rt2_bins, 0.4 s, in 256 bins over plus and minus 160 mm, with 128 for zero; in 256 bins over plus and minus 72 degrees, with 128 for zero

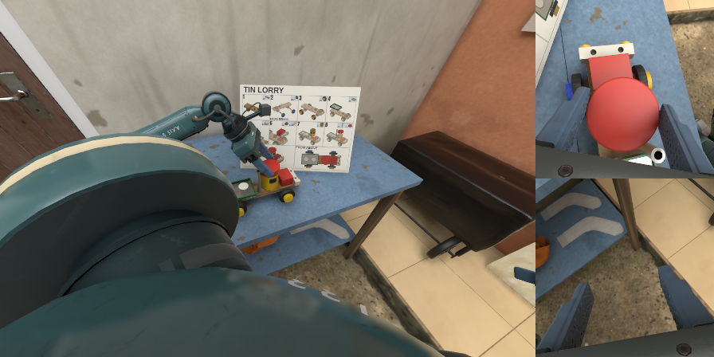R 525 -172 124, 45 46 -77, 71 -71 -1, 62. L 344 370 132, 43 -39 -81, -66 -75 1, 64. Base. Head 50 44. Camera 82 63 465, 46 55 -69, 77 -64 0

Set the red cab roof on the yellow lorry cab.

0 128 128 128 128 128 128 111 130 126 128 131 132 128 132 128 128 128 128 128
